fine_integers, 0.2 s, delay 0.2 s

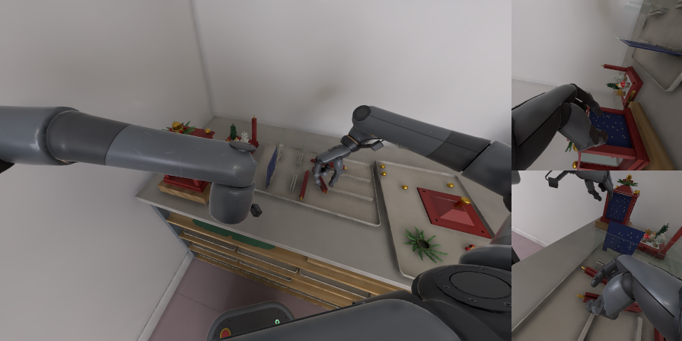R 465 -326 51, -41 9 -91, 36 93 -7, 13, tips 17 26 124, 25 67 125, 6 44 75, -13 40 67. L 497 33 163, 56 50 -66, -82 45 -35, 17, tips 17 -23 124, 25 -69 125, 6 -44 75, -13 -40 67. Base. Camera 129 -15 515, 68 -13 -72, -18 -98 0
46514,-32561,5131,-5110,-26593,-121,1317,1678,2556,12384,2530,6687,12536,560,4358,7476,-1311,4034,6672,49704,3264,16280,-13200,18840,1210,1668,1698,-2309,12376,2550,-6875,12471,560,-4379,7519,-1312,-4039,6680,0,0,0

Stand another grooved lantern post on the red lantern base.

45963,-32514,3264,-5208,-26572,-136,1362,1654,2477,12384,2539,6681,12538,560,4359,7487,-1321,3985,6623,49689,3271,16294,-13198,18840,1212,1660,1706,-2314,12298,2533,-6893,12474,560,-4380,7530,-1315,-3971,6639,2,-1,0
